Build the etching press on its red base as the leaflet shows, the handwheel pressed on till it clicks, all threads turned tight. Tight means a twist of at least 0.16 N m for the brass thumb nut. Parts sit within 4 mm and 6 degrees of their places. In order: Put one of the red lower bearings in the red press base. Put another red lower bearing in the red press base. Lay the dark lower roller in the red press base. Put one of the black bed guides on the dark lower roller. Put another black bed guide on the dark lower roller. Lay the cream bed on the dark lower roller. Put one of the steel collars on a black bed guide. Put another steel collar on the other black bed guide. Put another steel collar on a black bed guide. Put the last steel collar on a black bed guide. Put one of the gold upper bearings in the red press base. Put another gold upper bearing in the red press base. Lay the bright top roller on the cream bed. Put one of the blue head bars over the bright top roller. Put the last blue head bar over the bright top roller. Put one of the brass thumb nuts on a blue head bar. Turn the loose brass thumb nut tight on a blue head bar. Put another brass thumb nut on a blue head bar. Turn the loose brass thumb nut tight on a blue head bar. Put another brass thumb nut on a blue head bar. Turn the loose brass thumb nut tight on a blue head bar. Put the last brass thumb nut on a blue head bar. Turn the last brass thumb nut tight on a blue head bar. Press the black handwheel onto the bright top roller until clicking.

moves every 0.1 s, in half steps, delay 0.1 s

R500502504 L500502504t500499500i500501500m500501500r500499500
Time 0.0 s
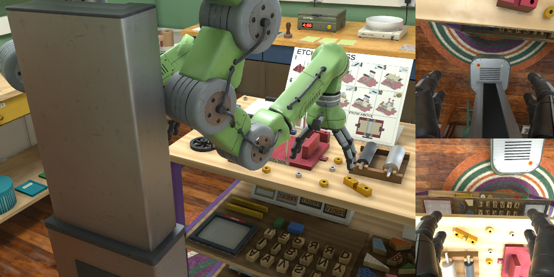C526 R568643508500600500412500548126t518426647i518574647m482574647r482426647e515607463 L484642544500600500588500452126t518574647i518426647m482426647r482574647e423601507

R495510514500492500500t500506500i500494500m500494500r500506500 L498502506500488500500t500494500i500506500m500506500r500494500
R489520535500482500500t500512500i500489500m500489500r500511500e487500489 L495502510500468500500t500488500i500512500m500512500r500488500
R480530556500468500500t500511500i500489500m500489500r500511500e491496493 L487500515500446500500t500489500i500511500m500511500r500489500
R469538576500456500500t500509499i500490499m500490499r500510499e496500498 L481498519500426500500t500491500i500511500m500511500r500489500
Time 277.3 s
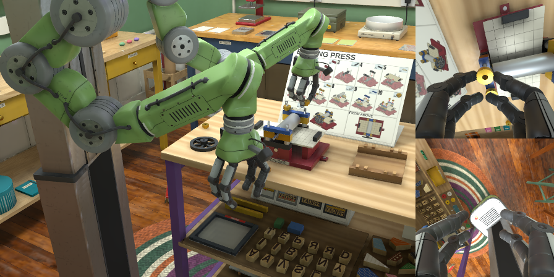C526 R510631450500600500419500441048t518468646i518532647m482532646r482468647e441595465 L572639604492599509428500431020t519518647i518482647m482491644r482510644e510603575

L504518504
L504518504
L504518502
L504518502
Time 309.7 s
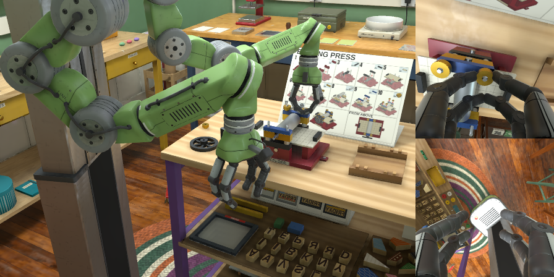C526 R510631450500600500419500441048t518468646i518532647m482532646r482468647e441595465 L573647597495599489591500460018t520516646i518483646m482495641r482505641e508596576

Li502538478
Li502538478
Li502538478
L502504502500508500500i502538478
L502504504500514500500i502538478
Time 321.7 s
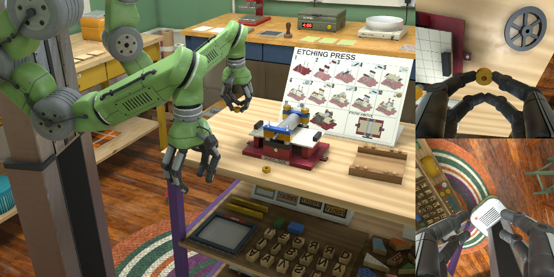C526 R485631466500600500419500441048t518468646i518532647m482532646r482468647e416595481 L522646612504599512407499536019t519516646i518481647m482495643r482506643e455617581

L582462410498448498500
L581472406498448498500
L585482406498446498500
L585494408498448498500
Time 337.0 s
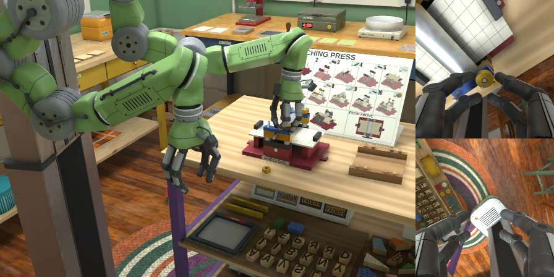C526 R485631466500600500419500441048t518468646i518532647m482532646r482468647e416595481 L552646568489599495541500409031t518523646i518476646m482486643r482514643e484593575

L515506491500386500500m500493502r500506502
L518506493500386500500
L518506499500388500500i500501500r500502501
L520504503500388500500
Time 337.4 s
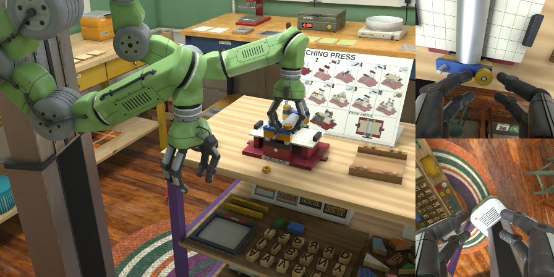C526 R485631466500600500419500441048t518468646i518532647m482532646r482468647e416595481 L554646565497599489596500471036t518525646i518474647m482476646r482524646e483599575

L518504505500386500500r500501500
L517506507500386500500
L517506509500386500500
L515504513500386500500
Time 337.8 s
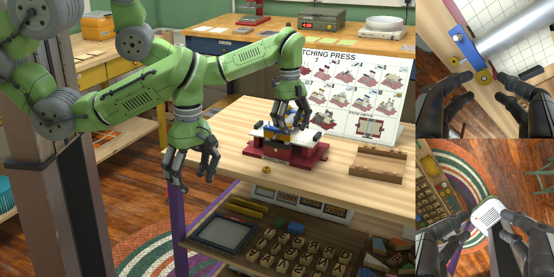C526 R485631466500600500419500441048t518468646i518532647m482532646r482468647e416595481 L558647566506599490585500553035t518525646i518474647m482475646r482525647e481604575

L511504515500388500500
L509504515500388500500
L505506516500386500500
L501506516500386500500
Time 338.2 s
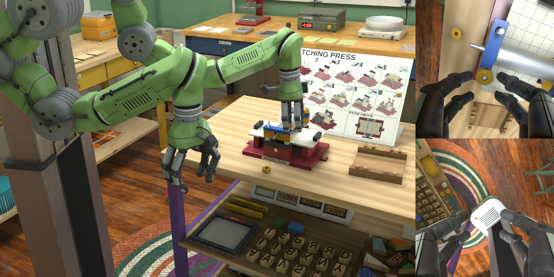C526 R485631466500600500419500441048t518468646i518532647m482532646r482468647e416595481 L560646569512599498517500599035t518525646i518474647m482475646r482525647e481607575

L499504516500388500500
L497504514500388500500
L493506513500386500500
L493506511500386500500
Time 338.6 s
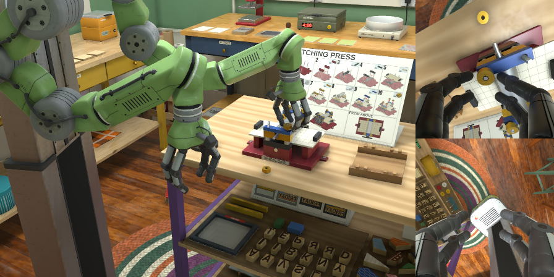C526 R485631466500600500419500441048t518468646i518532647m482532646r482468647e416595481 L559646572509599508437500578035t518525646i518474647m482475646r482525647e482608574

L490506507500388502500
L490506503500388502500
L490506501500388500500
L490506499500394500500
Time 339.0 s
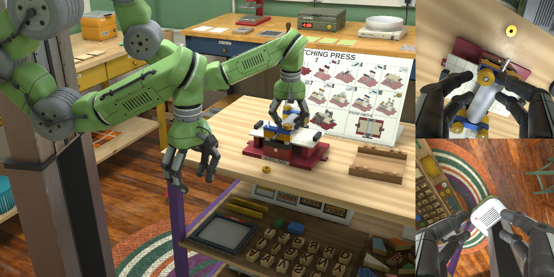C526 R485631466500600500419500441048t518468646i518532647m482532646r482468647e416595481 L556646573500599512400500503035t518525646i518474647m482475646r482525647e484608573

L496508500500434500500
L502508502500478500500
L504508502
L504508502500500502500
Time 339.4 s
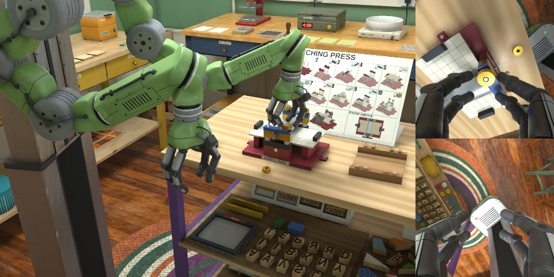C526 R485631466500600500419500441048t518468646i518532647m482532646r482468647e416595481 L554646573495599511411500454035t518525646i518474647m482475646r482525647e485608573

hold
hold
L506506502500504500500t501498500i500503500m500502500r500497500
L506506502500508500500t501492500i500508500m500508500r500492500
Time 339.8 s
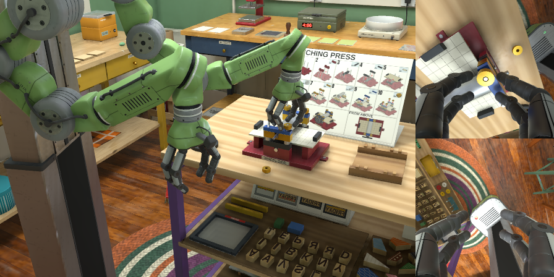C526 R485631466500600500419500441048t518468646i518532647m482532646r482468647e416595481 L553646573494599511411500454035t518525646i518474647m482475646r482525647e486607573

L506508502500518500500t500489500i500512500m500511500r500488500
L510508503500536500500t500489500i500511500m500511500r500489500
L514506505500568500500t500497499i500505498m500505498r500494498
L518508505498596500500t500489494i500516492m500513493r500486492
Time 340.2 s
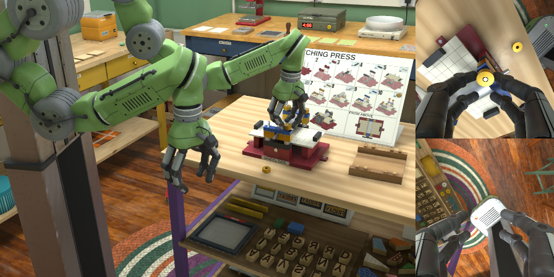C526 R485631466500600500419500441048t518468646i518532647m482532646r482468647e416595481 L554646573496599511405500468020t519519647i518482647m482485646r482515647e485608573

L520508503498610500500t500481490i500527485m500522487r500477486
L520506499500614500500t500479490i500528485m500521488r500479488
L518504495500614500500t499477490i500530485m500519491r500482491
L518504493500612498500m500518491
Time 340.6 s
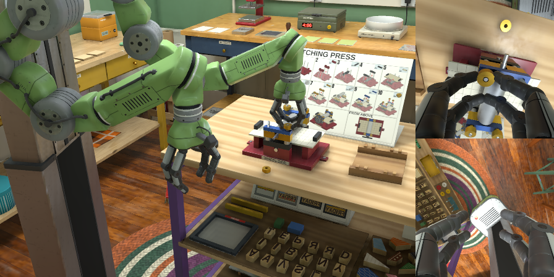C526 R485631466500600500419500441048t518468646i518532647m482532646r482468647e416595481 L557647573505599510410500544018t519518646i518484645m482494641r482505641e483608573

L515504491500612498500
L513504489500612500500t500477490r500482490
L511504487500612500500
L507504487498614500500
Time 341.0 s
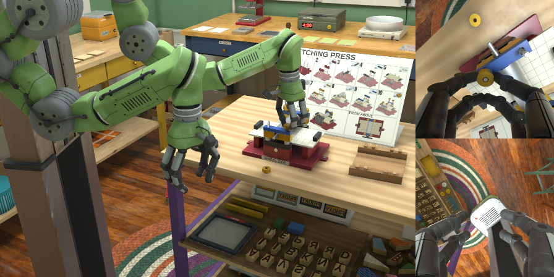C526 R485631466500600500419500441048t518468646i518532647m482532646r482468647e416595481 L559647570511599503474500597018t519517646i518484646m482494642r482505642e481608574

L505504488498614500500
L501504488498612500500
L499504488500612500500
L495504490500614500500
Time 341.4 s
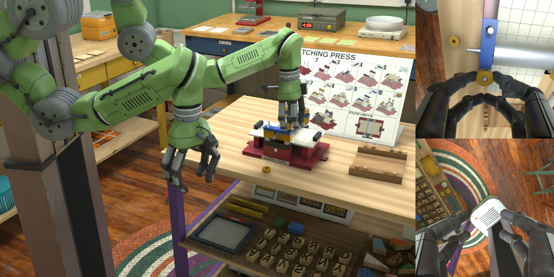C526 R485631466500600500419500441048t518468646i518532647m482532646r482468647e416595481 L559647567509599493555500583018t519517646i518483646m482494642r482505642e481606575

L493504492498614500500
L492504495498614500500
L490504499498614500500
L490506501500614500500
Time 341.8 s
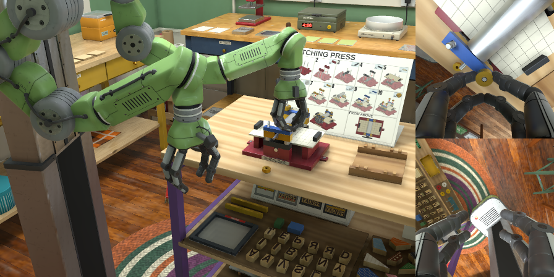C526 R485631466500600500419500441048t518468646i518532647m482532646r482468647e416595481 L556647565502599488597500524018t519516646i518482646m482494642r482505642e482603575

L490504505500612500500
L492504507498612500500
L493506511498614500500t499480491i501533483
L495504512500614500500
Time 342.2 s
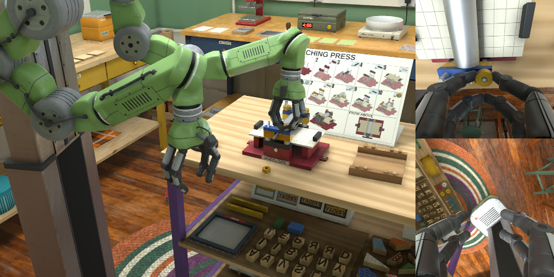C526 R485631466500600500419500441048t518468646i518532647m482532646r482468647e416595481 L553647566492599491576500435018t519516646i518482646m482494642r482505642e484597575

L499504514500614500500
L501506516500614500500
L503506516500614500500
L507504516500606500500
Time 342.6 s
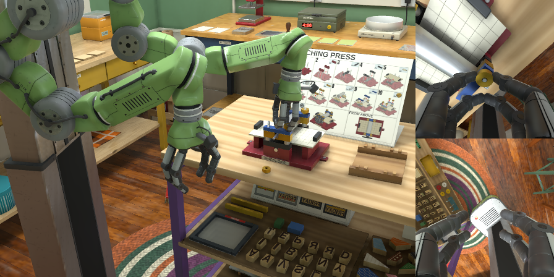C526 R485631466500600500419500441048t518468646i518532647m482532646r482468647e416595481 L551647569488599500500500400018t518516646i518483646m482494642r482505642e484592574

L507504510500566502500
hold
L506506502500504500500
L504504502
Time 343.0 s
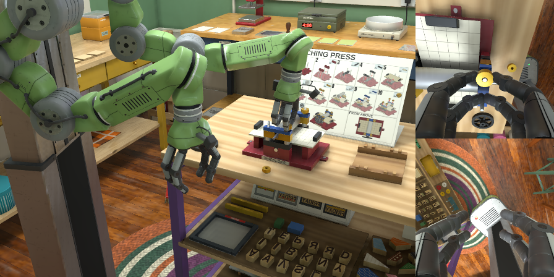C526 R485631466500600500419500441048t518468646i518532647m482532646r482468647e416595481 L552647571489599506452500412018t518517646i518483646m482494642r482505642e484589574

L504504502
hold
hold
L504504502500496500500t500489495i500517493m500510495r500491495
L504504502500492500500t501500500i500501500m500501500r500499500
